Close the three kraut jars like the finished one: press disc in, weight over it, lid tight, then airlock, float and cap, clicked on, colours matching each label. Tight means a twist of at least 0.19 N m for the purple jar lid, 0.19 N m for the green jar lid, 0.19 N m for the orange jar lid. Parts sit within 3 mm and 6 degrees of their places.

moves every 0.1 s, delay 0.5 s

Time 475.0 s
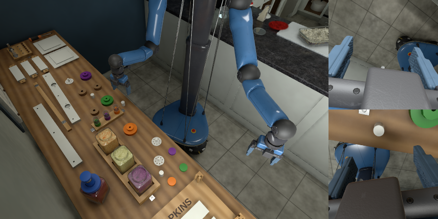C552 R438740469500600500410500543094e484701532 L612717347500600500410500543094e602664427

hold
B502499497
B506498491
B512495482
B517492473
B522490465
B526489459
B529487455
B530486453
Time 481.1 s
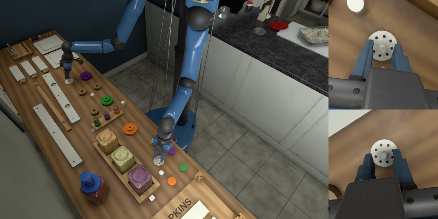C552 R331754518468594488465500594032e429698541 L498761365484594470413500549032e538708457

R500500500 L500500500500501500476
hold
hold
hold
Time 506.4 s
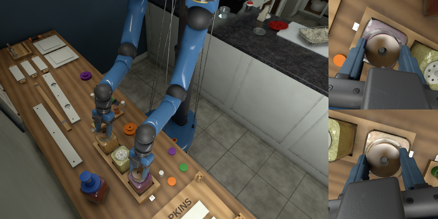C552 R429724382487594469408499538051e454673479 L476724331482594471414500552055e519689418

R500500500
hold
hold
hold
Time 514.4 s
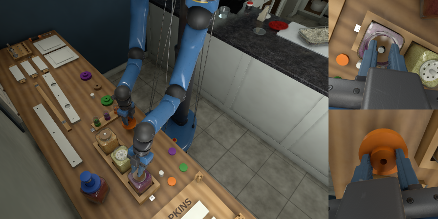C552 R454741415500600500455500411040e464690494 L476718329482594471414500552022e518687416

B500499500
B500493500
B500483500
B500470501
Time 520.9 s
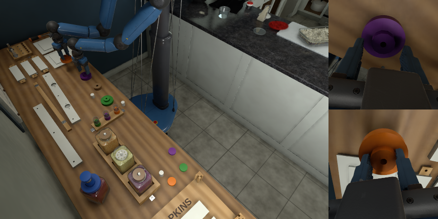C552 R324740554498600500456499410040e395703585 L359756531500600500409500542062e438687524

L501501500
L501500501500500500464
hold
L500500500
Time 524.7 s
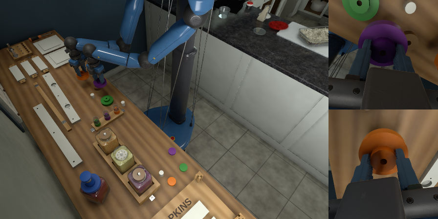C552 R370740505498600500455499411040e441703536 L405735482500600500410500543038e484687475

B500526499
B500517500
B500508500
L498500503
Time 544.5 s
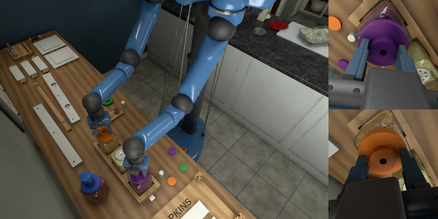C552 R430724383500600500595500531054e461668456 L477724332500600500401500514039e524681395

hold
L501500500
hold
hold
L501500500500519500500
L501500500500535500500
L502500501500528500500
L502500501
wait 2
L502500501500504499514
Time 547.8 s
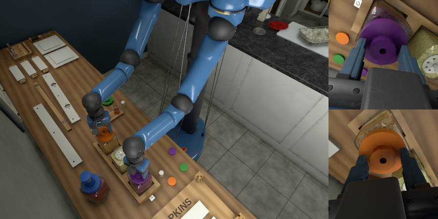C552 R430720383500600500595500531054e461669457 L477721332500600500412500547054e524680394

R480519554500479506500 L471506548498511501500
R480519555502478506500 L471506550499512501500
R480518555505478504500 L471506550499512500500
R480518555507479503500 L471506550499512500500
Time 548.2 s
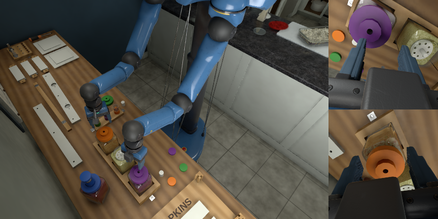C552 R425718395498600502590500544074e460677464 L472714340493599492415498552054e524686401

R480519556507478502500 L470506550499511500500
R480519555505478503500 L470506550499511501500
R480519555503478504500 L470506550498512503500
R480518555503478505500 L471507550498512505500
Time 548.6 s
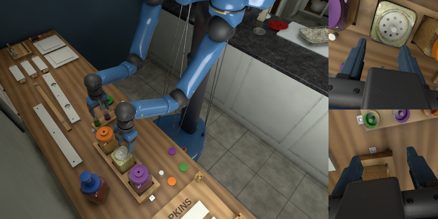C552 R415727423489599503567505574074e464695486 L458716365489599489426499567054e521692416

R480518555502478505500 L472509549498511505500
R481518555501478505500 L473515547498511504500
R481518555501478505500 L473521546498512504500
R480519554501478505500 L473526544498512505500
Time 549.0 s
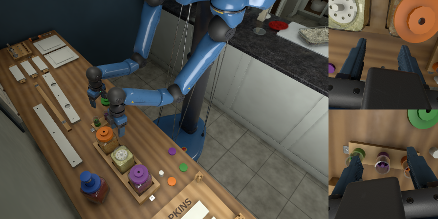C552 R407735444484599506543501590074e467701498 L446719384487599489437501578054e519693424

R480519553500479505500 L474529542498511505500
R481517550500480505500 L477529539499510505500
R484515544500483504500 L480527534499510504500
R488514532500488503500 L486524525500507503500
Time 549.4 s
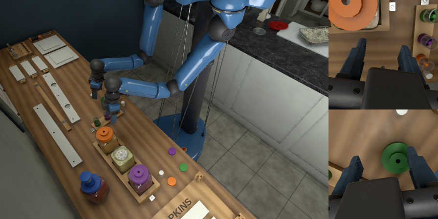C552 R398743469476597502510501599074e475707514 L433724406479597488452500588054e517695434

R492514521500493502500 L491518515500503502500
R496508510500497501500 L496510506
hold
hold
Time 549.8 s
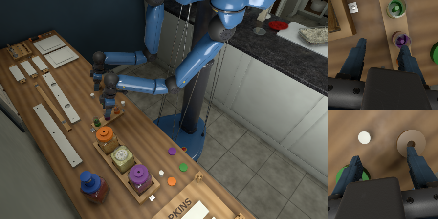C552 R390751493470595492478501598074e482708523 L422736425471595489468501595054e517696441

hold
L500500500
hold
hold
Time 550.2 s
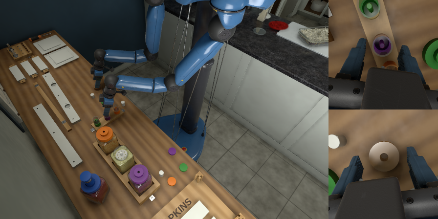C552 R386757503468594488466501594074e483708525 L417744433467594491474501597054e516695444

R499500500
hold
hold
hold
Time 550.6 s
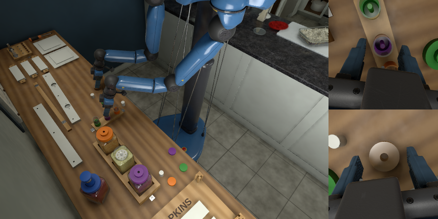C552 R386757503468594488466500594074e483708525 L417744433467594491474500597054e516695444

R501506500 L500507500
R501511500 L500514500
R500510499 L500519500
R500507499 L500520500
R500506500 L501515500
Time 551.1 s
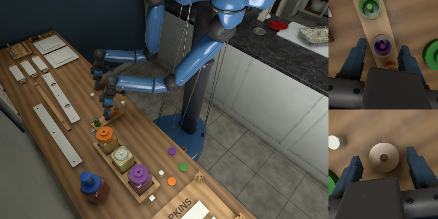C552 R386757503468594488466500594074e483708525 L417744433467594491474500597054e516695444

R500506501 L501508500
L500503500
hold
hold
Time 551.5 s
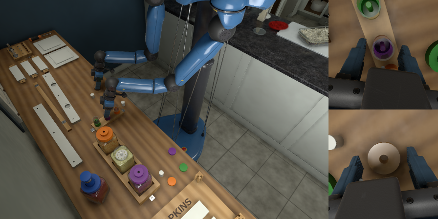C552 R386761503468594488466500594074e483708525 L417751433467594491474500597054e516695444

R500500500500500500474 L500500500500501500469
hold
hold
hold
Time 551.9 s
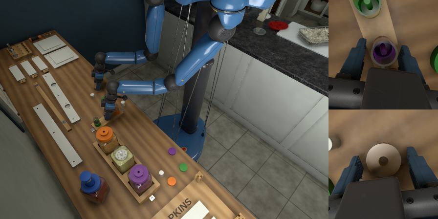C552 R386763503468594488466500594074e483708525 L417754433467594491474500597054e516695444

hold
L501500500
hold
hold
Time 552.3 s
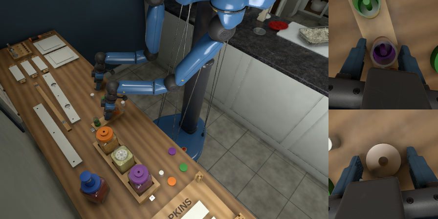C552 R386763503468594488466500594074e483708525 L417754433467594491475500597054e516695444

R500499500500500500492
hold
L501500500
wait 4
R501487499 L501487500
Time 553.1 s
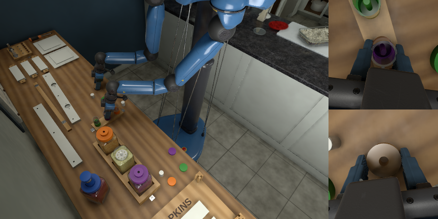C552 R386763503468594488466500594055e483708525 L417754433467594491475500597036e516695444

R502474497 L502473498500499500500
R506468487500498500500 L507462488500498500500
R511467474500496500500 L514457477500496500500
R517473461500493500500 L520458468500493500500
R521480453500491500500 L523461461500492500500
R522482449500491500500 L524462458500492500500
R522482447500490500500 L524462459500491499500
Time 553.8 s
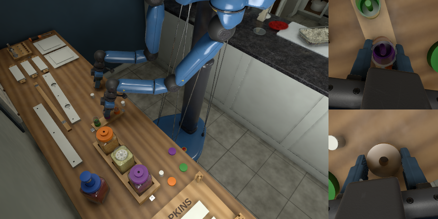C552 R386756502468594488466500594055e483708525 L418746432467594491474500597036e517696443

R522482447499490500500 L524463459500491499500
R523482447499490500500 L524464458500491500500
R523482447499490500500 L526471455500491500500
R523482447500490499500 L528478451500491500500
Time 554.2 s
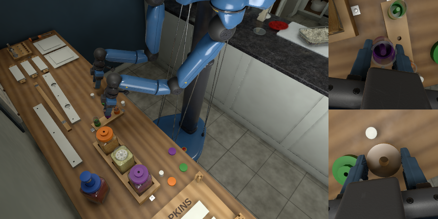C552 R394744484470594485456500590055e483708523 L427728417468594488464500593036e521698438

R523482447500490499500 L530486449500491500500
R523482446499490500500 L531492448499492499500
R523482447499491500500 L531494448499492499500
R523482448500490500500 L531494449500491500500
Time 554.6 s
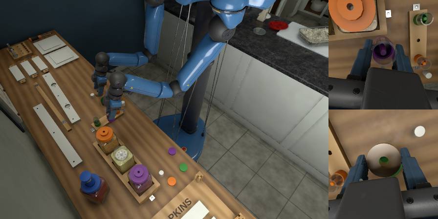C552 R402737463471594481444500583055e481708519 L436714401469594484454500589036e521697433

R522481448500490500500 L531495449500491500500
R522481447499490500500 L531495449499491500500
R523482447499490500500 L530495449499491500500
R523482448500491500500 L530496450500492500500
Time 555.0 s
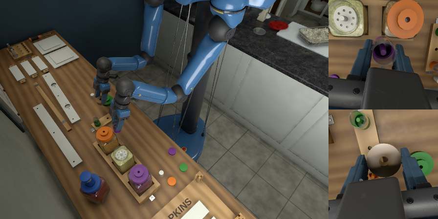C552 R414729437475594476431500572055e475705506 L451707376473594480441500581036e524696421

R523481448500491500500 L527497455500493500500
R523481448499490499500 L523499462499494500500
R523482448499490499500 L516506474499496500500
R522484449500490500500 L509512486
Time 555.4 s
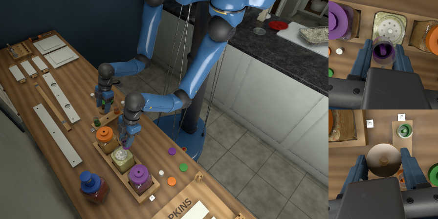C552 R423722416478594474422500563055e472701494 L463705356475594477432500573036e527694414

R520492452500491501500 L504509494500499500500
R518501457499492500500 L501503499
R513509469499495500500
R508512482499497500500
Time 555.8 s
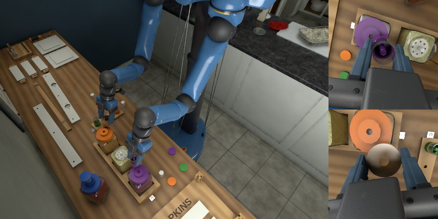C552 R434713389484594470413500549055e471689473 L476704334478594474424500565036e531690403

R503509493
hold
R500500501
hold
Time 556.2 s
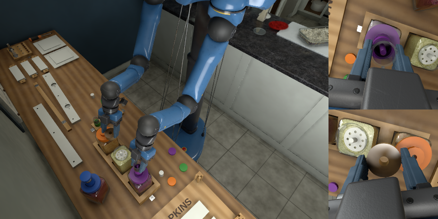C552 R443711369487594469407500537055e472678460 L477708331478594474423500564036e532691403

hold
L500503500
L500506500
L500509501
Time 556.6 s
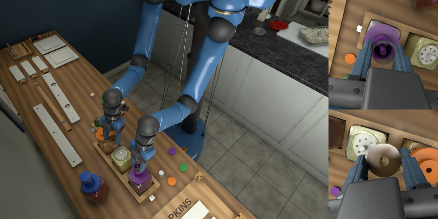C552 R445714365488594468407500536055e472677460 L477708331478594474423500564036e532691403

L500510501
L500509501
L500507500
hold
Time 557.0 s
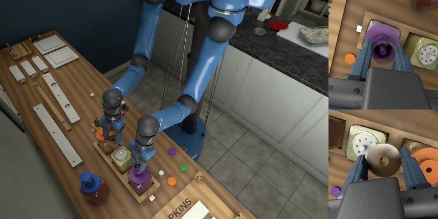C552 R445715365488594468407500536055e472677460 L477708331478594474423500564036e532691403

hold
L500506499
L500511498
L499516498
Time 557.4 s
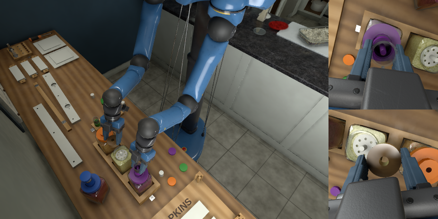C552 R444715366488594468407500536055e472677460 L477712331478594474423500564036e533692405

L499520497500500499500
L499523496
L499526495
L499527495
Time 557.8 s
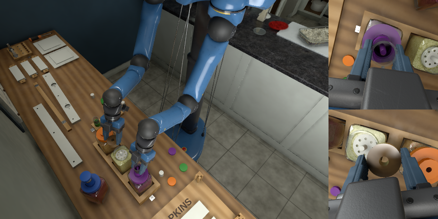C552 R445714366488594468407500536055e472677460 L477713331478594474423500564036e533692405

L499526496
L500519497
L500512498
L501504500
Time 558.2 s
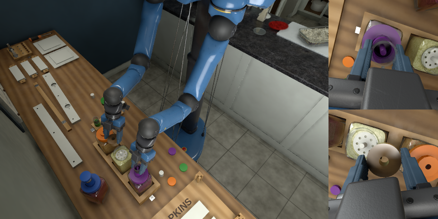C552 R445714367488594468407500536055e472677460 L477713331477593472423500564036e533692405

L501498501
L501497501
hold
hold
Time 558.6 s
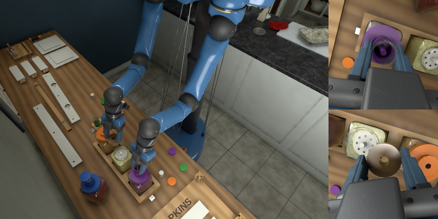C552 R445714367488594468407500536055e472677460 L477713331477593471423500564036e533693405

hold
L501498501
L501499501501500499516
hold
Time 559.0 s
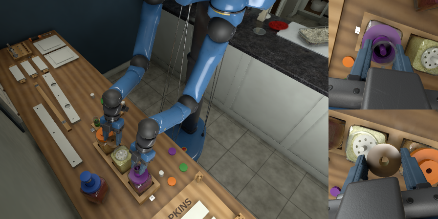C552 R444715365488594468407500536055e472677460 L477713331477594473423500564036e533693405

hold
hold
hold
L500501500
L500501500
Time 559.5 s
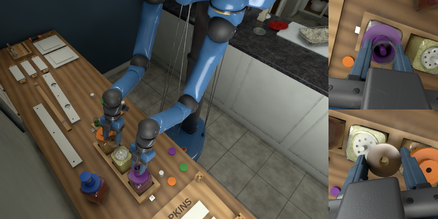C552 R444714365488594468407500536055e472677460 L477713331477594473423500564036e533693405

hold
hold
hold
hold
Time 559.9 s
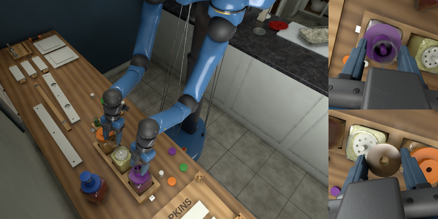C552 R445715366488594468407500536055e472677460 L477713331478594473423500564052e533692405

hold
L500499501
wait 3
R506500494 L501488500
R512501488 L501475501500500500490
R516502483 L504468502
R517505482 L508470504
R514507486 L517486510500499500500
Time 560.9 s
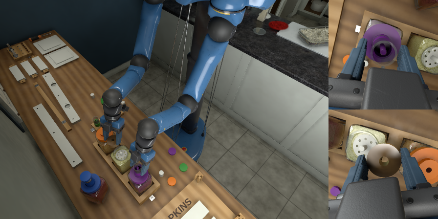C552 R444715366488594468407500536055e472677460 L477713331478594474423500564052e533692405

R508509492 L525507515
R504505497 L528528516500498500500
L526542515500498500500
L521551513500498500500
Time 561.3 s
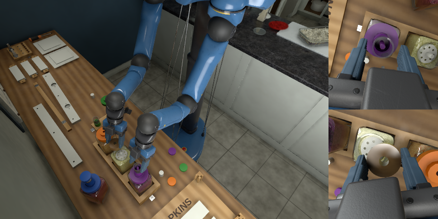C552 R450716360488594468407500536055e475672455 L478703332478594473423500564052e531690402

L517555510500498500500
R500500500 L515556509500498500500
L515555509500498500500
L514553508500498500500
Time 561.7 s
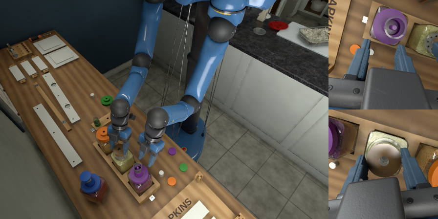C552 R453719356488594468407500536055e476670453 L487706337479594473422500562042e537696408

L513549508500498500500
L510538506
L506526504
L502513502
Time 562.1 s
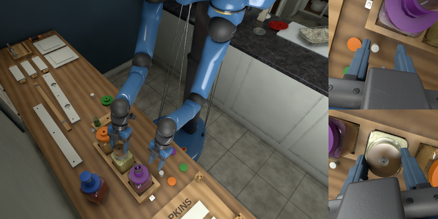C552 R453719356488594468407500536055e476670453 L496730342479594472420500560042e548704421

hold
L500499500
hold
hold
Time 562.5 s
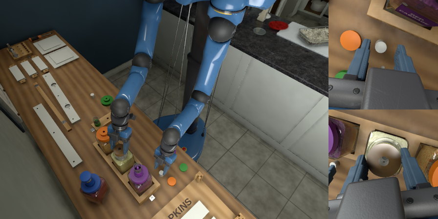C552 R453719356488594468407500536055e476670453 L501751345480594472419500558042e553707430

hold
hold
L499499500
hold
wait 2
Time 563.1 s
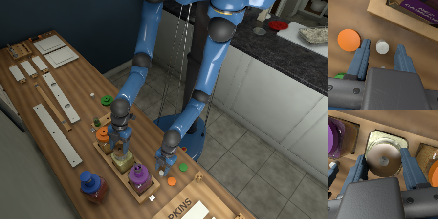C552 R453719356488594468407500536055e476670453 L502755345480594472419500558042e554707430

R500502501 L501506500
R501505501 L501511500
R501509500 L500511500
R500511500 L500508500
R500509501 L500506500
R500507501 L500505501
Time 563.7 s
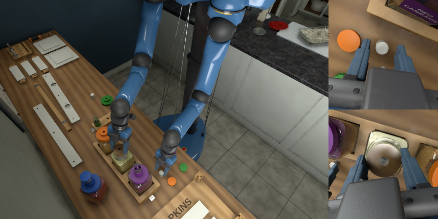C552 R453719356488594468407500536055e476670453 L501755345480594472419500558042e554707430

L500503501
hold
hold
R500500500500500500510 L500500500500500500479
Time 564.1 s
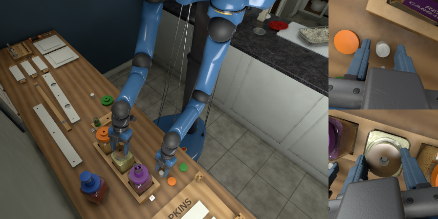C552 R453723356488594468407500536055e476670453 L502759345480594472419500558042e554707430

R500500500500500500506
hold
hold
hold
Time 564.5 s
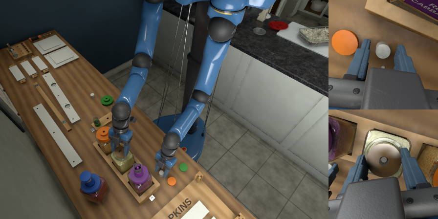C552 R453725356488594468407500536055e476671454 L502761345480594472419500558042e554707431

hold
hold
hold
hold
R500499500
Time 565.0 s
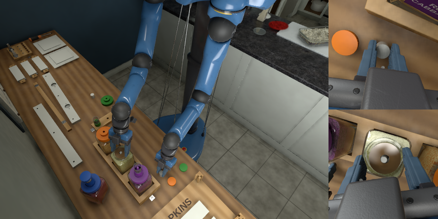C552 R453725356488594468407500536061e476671454 L501761345480594472419500558023e554707430

R498499497
R497499494500500500461
R498500496
R499500499
hold
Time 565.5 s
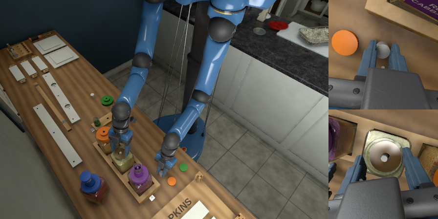C552 R453725356488594468407500536061e476671454 L501761345480594472419500558023e554707430

hold
hold
hold
hold
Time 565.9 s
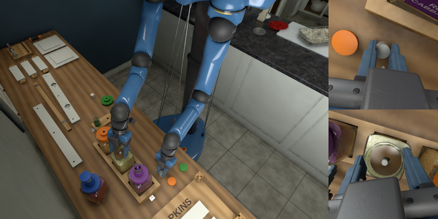C552 R452725355488594468407500536061e475668452 L501761345480594472419500558023e554707430

hold
R500503500
R500505500500500500486
R500503500
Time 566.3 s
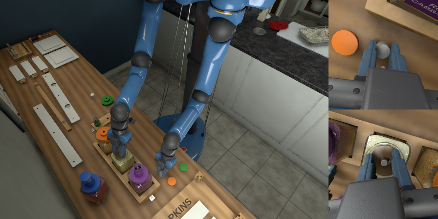C552 R452725355488594468407500536022e475668452 L501761345480594472419500558023e554707430

hold
hold
hold
hold
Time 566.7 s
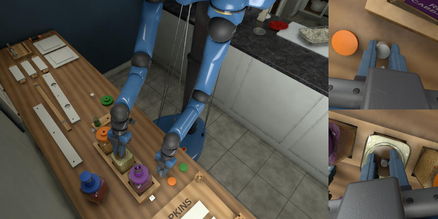C552 R452726355488594468407500536022e475668452 L502761345480594472419500558023e554707430

hold
R502500501
R503500501500500500511
hold
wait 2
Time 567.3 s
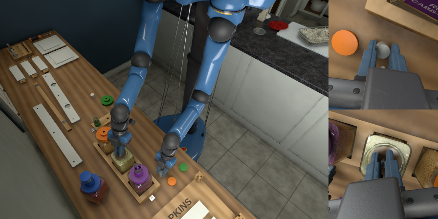C552 R452726355488594468407500536010e475667452 L501761345480594472419500558023e554707430

hold
hold
hold
hold
